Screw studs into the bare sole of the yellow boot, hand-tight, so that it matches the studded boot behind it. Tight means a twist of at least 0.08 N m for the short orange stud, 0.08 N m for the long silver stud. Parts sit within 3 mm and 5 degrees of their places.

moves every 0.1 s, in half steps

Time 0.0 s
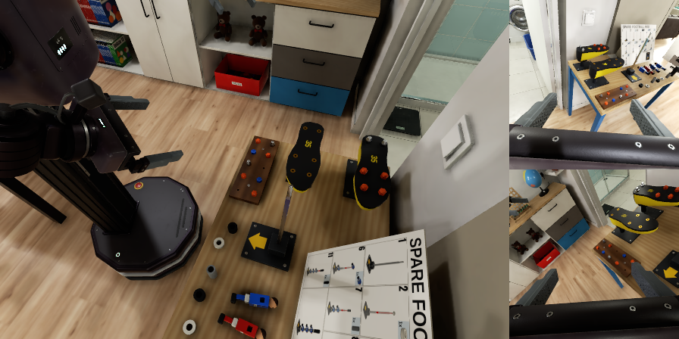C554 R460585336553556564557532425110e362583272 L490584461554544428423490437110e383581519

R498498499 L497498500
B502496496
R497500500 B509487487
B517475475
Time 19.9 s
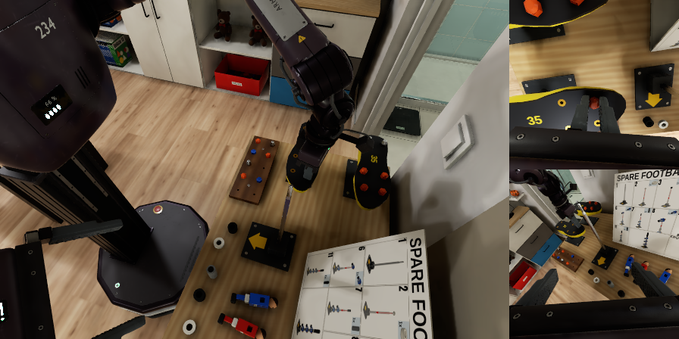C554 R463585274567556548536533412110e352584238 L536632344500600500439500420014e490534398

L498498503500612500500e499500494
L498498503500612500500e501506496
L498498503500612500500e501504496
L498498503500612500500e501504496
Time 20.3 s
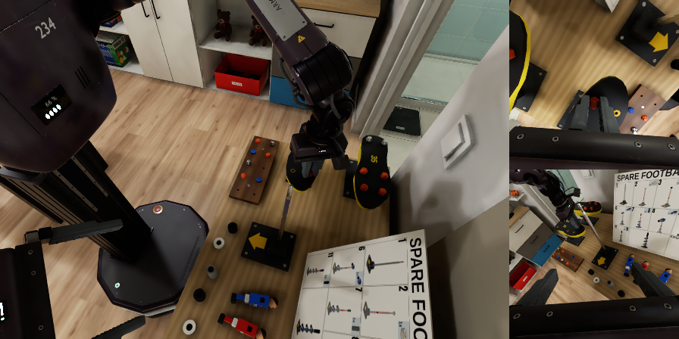C554 R463585274567556548536533412110e352584238 L536632344500600500400500495014e490534398

L498498503500612500500
L498498503500612500500
L499498502500612500500
L498498503500604500510
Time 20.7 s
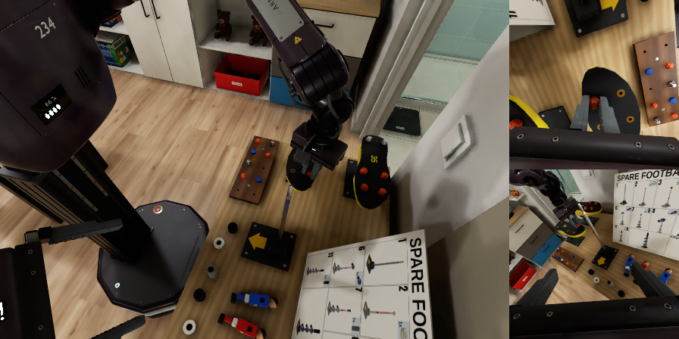C554 R463585274567556548536533412110e352584238 L536632344500600500431500573014e489530396

L498498503500564500500
hold
hold
hold
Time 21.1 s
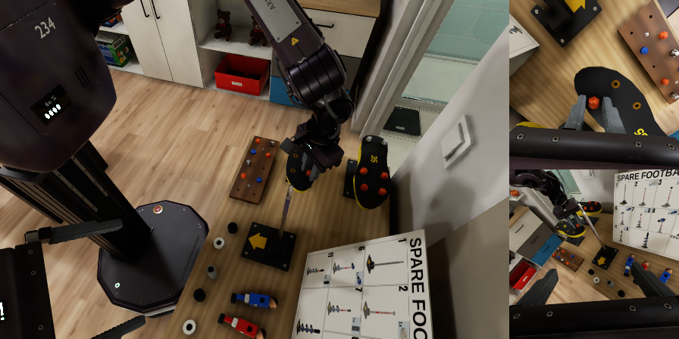C554 R463585274567556548536533412110e352584238 L536632344500600500454500589024e488528395

hold
L499500502500452500500
L499500502500404500500
L499498502500388500500
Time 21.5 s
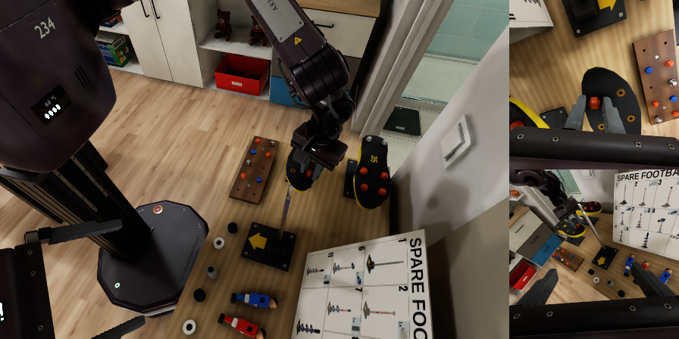C554 R463585274567556548536533412110e352584238 L536632344500600500419500558024e489531396

L498498503500388500500
L498498503500388500500
L498498503498386499500
L499500502498386499500
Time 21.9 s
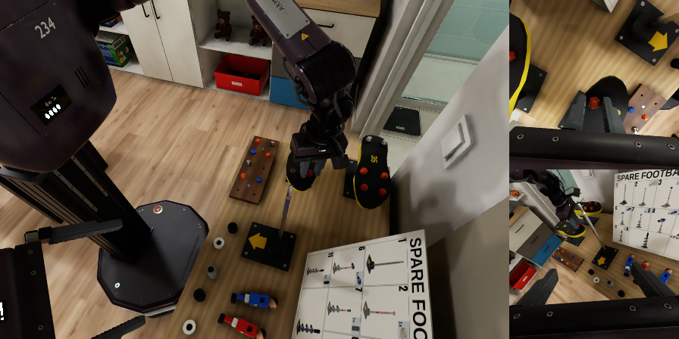C554 R463585274567556548536533412110e352584238 L536632344500600499403500475024e491537399

L498500503500388500500
L496500502500388500500e503516492
L497498500500388500500
L497498500500388500500e501508496
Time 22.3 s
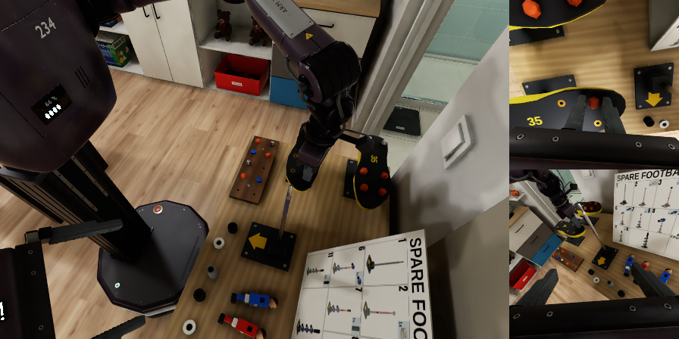C554 R463585274567556548536533412110e352584238 L536632344500600500457500410024e492541400

L498500503500388500500e499498494
L498498503500388500500e499494492
L499498502498388499500e500500497
L499498502498386499500e500500493
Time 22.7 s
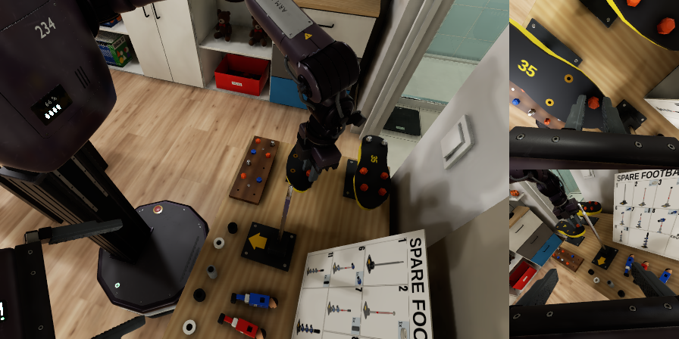C554 R463585274567556548536533412110e352584238 L536632344501600500541499409024e492541400

L498498503499386502500e500502493
L498498503500386500500e500502497
L498500503500388500500e500502497
L498498503500388500500e500502493
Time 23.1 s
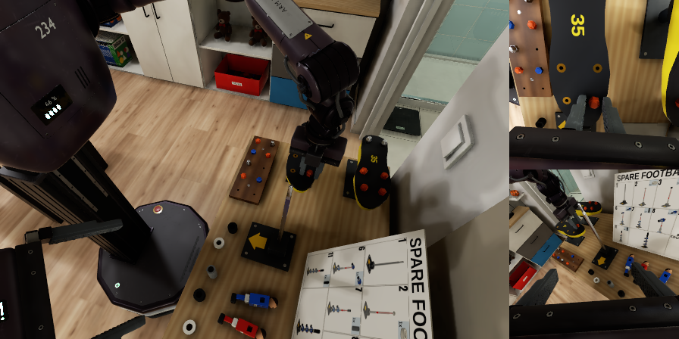C554 R463585274567556548536533412110e352584238 L536632344500600500596500473024e492541400

L499498502500386500500e500504493
L499500502500388500500e500506493
L498500503500388500500e499500494
L498498503498386499500e500498497
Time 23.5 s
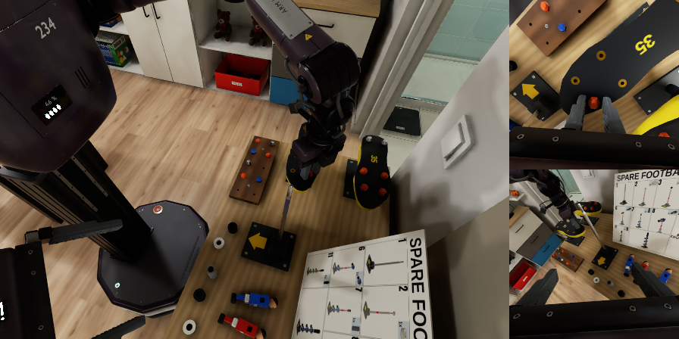C554 R463585274567556548536533412110e352584238 L536632344501600500583499556024e492541400

L498498503498394499485e500498497
L498498503499436502500
L499498502499480502500
hold
